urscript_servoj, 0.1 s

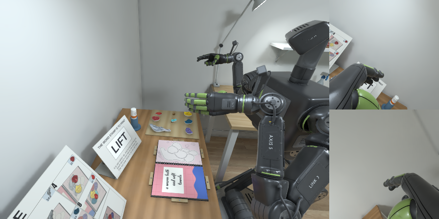R joints -21 36 103 128 96 -86 64, 216 -503 1169, 82 52 -24, 54 -84 7, 96, tips 15 -12 123, 24 105 124, 6 106 125, -10 40 68, -21 39 61. L joints 55 26 -31 143 32 -88 115, 414 14 1186, 33 -90 -29, -94 -32 -8, 96, tips 15 12 123, 21 -106 124, 4 -106 125, -13 -107 122, -28 -104 102. Torso joints 391. Base. Camera 623 543 1454, -12 -85 -52, -99 12 3
servoj([-0.3683, 0.6288, 1.7894, 2.2314, 1.6747, -1.5095, 1.1176]) # right
rq_move(0) # right
set_thumb([0.015, -0.012, 0.123]) # right
set_index([0.024, 0.105, 0.124]) # right
set_middle([0.006, 0.106, 0.125]) # right
set_ring([-0.010, 0.040, 0.068]) # right
set_little([-0.021, 0.039, 0.061]) # right
servoj([0.9545, 0.4510, -0.5458, 2.5030, 0.5536, -1.5303, 2.0127]) # left
rq_move(0) # left
set_thumb([0.015, 0.012, 0.123]) # left
set_index([0.021, -0.106, 0.124]) # left
set_middle([0.004, -0.106, 0.125]) # left
set_ring([-0.013, -0.107, 0.122]) # left
set_little([-0.028, -0.104, 0.102]) # left
set_torso([0.391])
set_base([0.000, 0.000, 0.0000])

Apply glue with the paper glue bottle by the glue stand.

servoj([-0.3313, 0.6315, 1.7455, 2.2226, 1.6631, -1.5084, 1.1110]) # right
set_index([0.023, 0.106, 0.124]) # right
set_ring([-0.010, 0.040, 0.067]) # right
set_little([-0.021, 0.039, 0.060]) # right
servoj([0.9561, 0.4503, -0.5455, 2.5023, 0.5545, -1.5313, 2.0128]) # left
